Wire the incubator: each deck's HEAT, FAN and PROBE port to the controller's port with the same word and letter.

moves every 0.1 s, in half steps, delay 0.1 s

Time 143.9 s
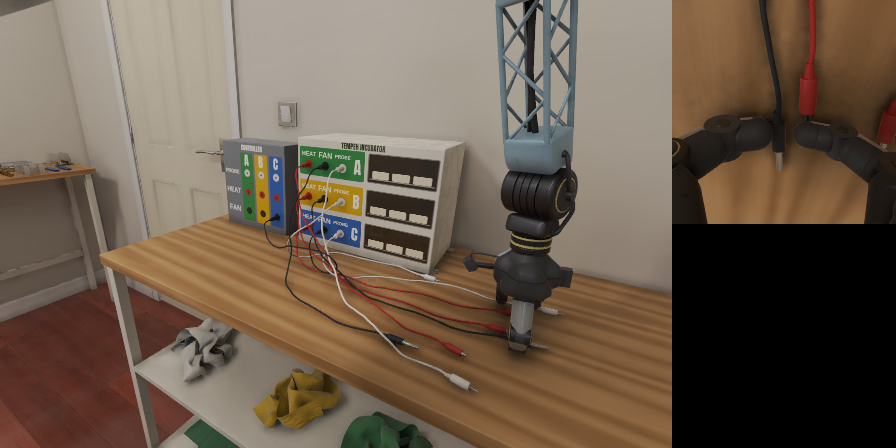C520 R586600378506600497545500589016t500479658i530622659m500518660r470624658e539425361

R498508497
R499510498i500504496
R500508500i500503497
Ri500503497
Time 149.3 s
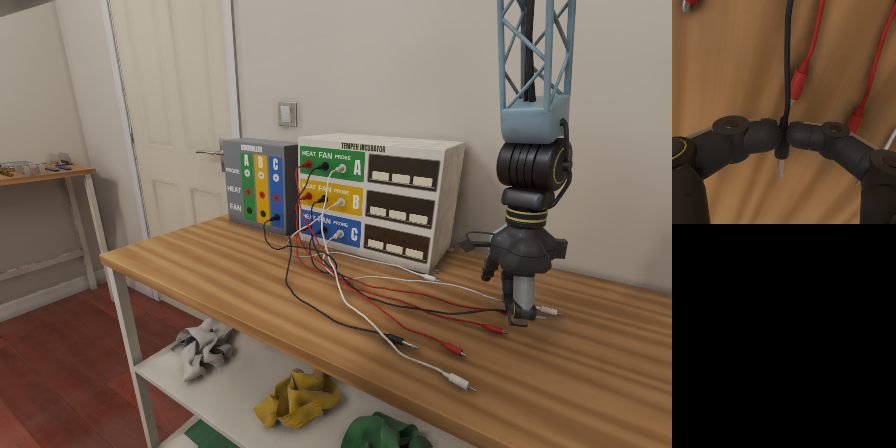C520 R582588380507600498527500596004t500485656i530626656m500512658r470626656e537412361

R412426519498494501500
R395426516497486502500
R384428515497480502500
R382430513497478502500
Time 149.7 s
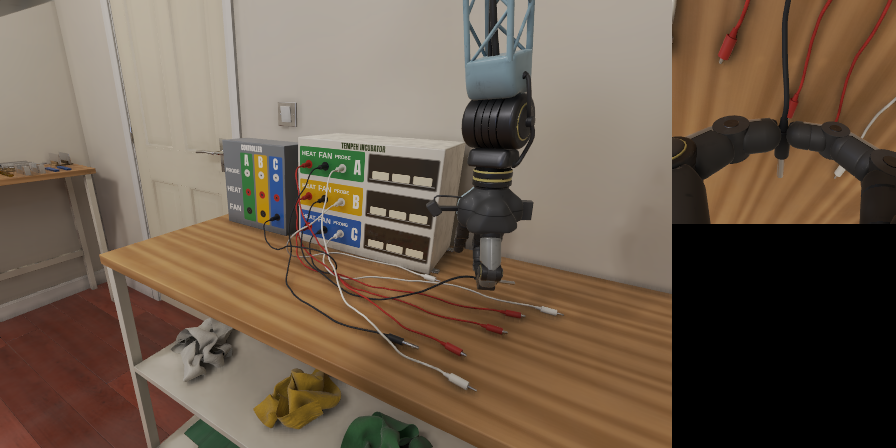C520 R565573384507600498523501597004t500485656i530626656m500512658r470626656e527394367

R382430513495476504500
R382430516494476502500
R380432517494474502500
R380436520496472501500
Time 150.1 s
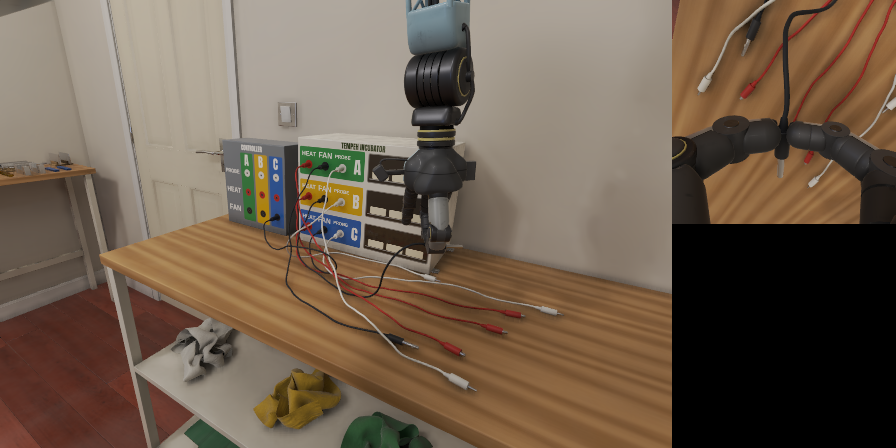C520 R541558387507600497506503600004t500485656i530626656m500512658r470626656e510377374

R379448529496472501500
R378462541494472502500
R381478554494472502500
R385490564496470501500
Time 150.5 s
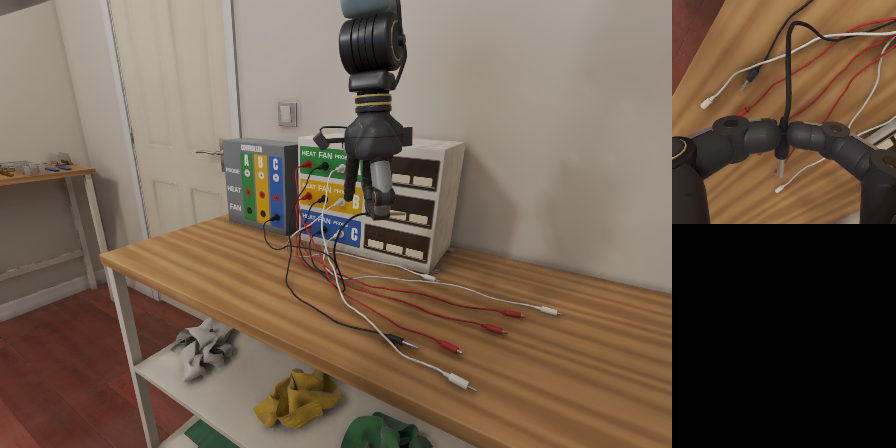C520 R515547393508600496486505599004t500485656i530626656m500512658r470626656e489365381

R385498566494470499500
R384500569494470499500
R381500572496468501500
R383500571497468500500
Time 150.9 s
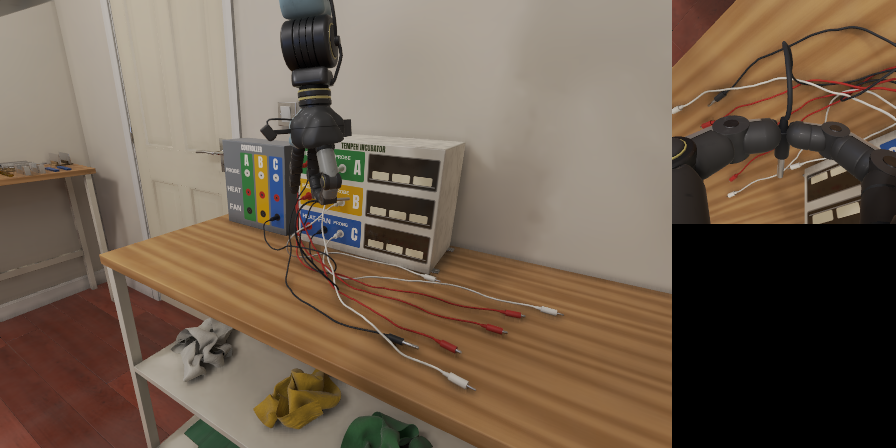C520 R491545406510599494465509593004t500485656i530626656m500512658r470626656e466364391

R383502570497470500500
R382504573496470498500e388514527
R390514580496470498500
R400526587499470498500
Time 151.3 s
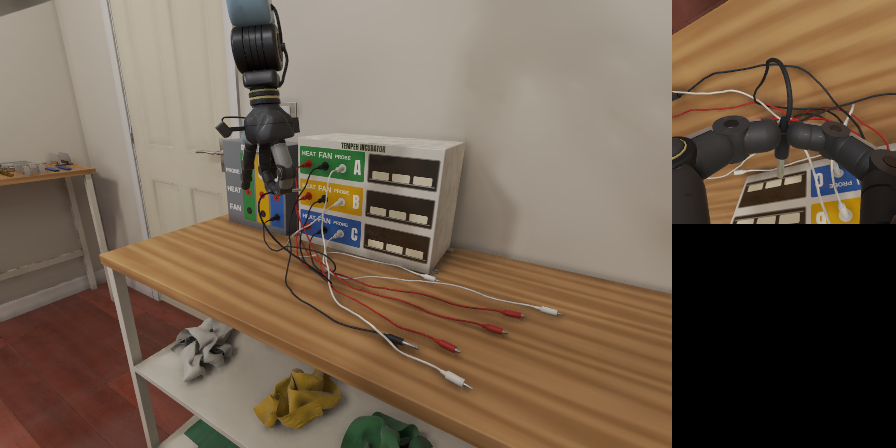C520 R466546421512599493445512583004t500485656i530626656m500512658r470626656e444366397

R419540596499472498500
R431554602499472498500
R439562606499474498500
R443566608499474498500
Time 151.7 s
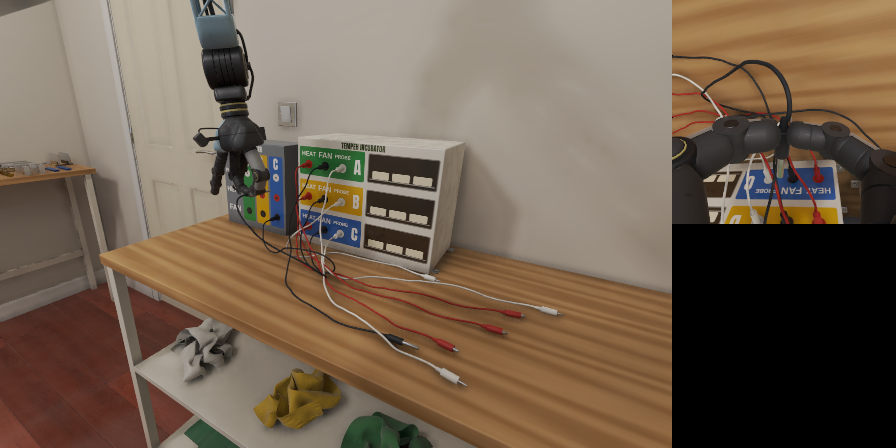C520 R448554441515599494429515569004t500485656i530626656m500512658r470626656e429377405

R448566607500476497500
R446568605502478499500
R445566606502482499500
R448566607502486499500
